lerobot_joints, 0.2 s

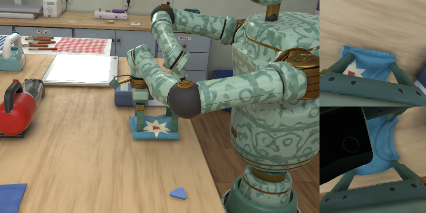R joints 110 12 -106 113 -112 86 -106, 379 1 905, 0 1 -100, 0 -100 -1, 110. L joints 89 11 -82 88 119 -118 -64, 487 0 906, -1 0 -100, 0 -100 0, 110. Torso joints 271. Base. Camera 569 1097 1433, -12 -91 -40, -99 11 6
{"right_j1.pos": 110.4, "right_j2.pos": 11.8, "right_j3.pos": -106.4, "right_j4.pos": 112.9, "right_j5.pos": -111.7, "right_j6.pos": 86.3, "right_j7.pos": -105.7, "right_grip.pos": 100, "left_j1.pos": 89.3, "left_j2.pos": 10.7, "left_j3.pos": -82.1, "left_j4.pos": 88.1, "left_j5.pos": 118.9, "left_j6.pos": -117.8, "left_j7.pos": -64.3, "left_grip.pos": 100, "t1.pos": 270.8, "forward.pos": 0.0, "left.pos": 0.0, "turn_left.pos": 0.0}

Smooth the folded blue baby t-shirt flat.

{"right_j1.pos": 111.1, "right_j2.pos": 11.9, "right_j3.pos": -105.9, "right_j4.pos": 112.9, "right_j5.pos": -111.1, "right_j6.pos": 86.8, "right_j7.pos": -106.1, "right_grip.pos": 100, "left_j1.pos": 90.0, "left_j2.pos": 10.7, "left_j3.pos": -82.0, "left_j4.pos": 88.1, "left_j5.pos": 119.8, "left_j6.pos": -118.1, "left_j7.pos": -64.1, "left_grip.pos": 100, "t1.pos": 270.8, "forward.pos": 0.0, "left.pos": -0.1, "turn_left.pos": 0.0}
